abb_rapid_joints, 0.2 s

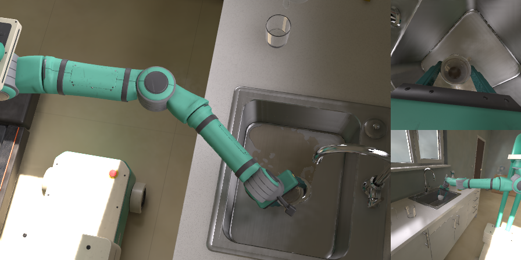R joints 78 82 92 50 116 76 6, -50 -844 881, 18 -33 -93, -63 69 -37, 87. Camera -446 -751 2585, 31 13 -94, 19 -98 -7
MoveAbsJ [78.2,82.3,92.0,50.1,115.6,75.5,6.2], vmax, fine, tool0;
g_MoveTo 86.9;

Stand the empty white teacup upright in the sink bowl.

MoveAbsJ [75.5,80.3,89.2,52.8,115.0,70.7,1.8], vmax, fine, tool0;
g_MoveTo 77.4;
